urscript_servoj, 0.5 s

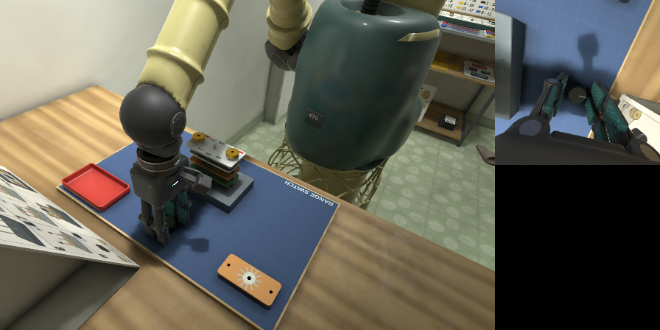R joints 146 -13 15 96 3 -48 97, 743 28 832, 0 0 -100, 98 19 0, 42. Torso joints 408. Camera 927 346 1291, -59 -47 -65, -68 73 10
servoj([2.5506, -0.2259, 0.2702, 1.6719, 0.0467, -0.8427, 1.6946])
rq_move(158)
set_torso([0.408])

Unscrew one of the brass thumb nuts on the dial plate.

servoj([2.6385, -0.2076, 0.2854, 1.6475, 0.0499, -0.9545, 1.9153])
set_torso([0.410])
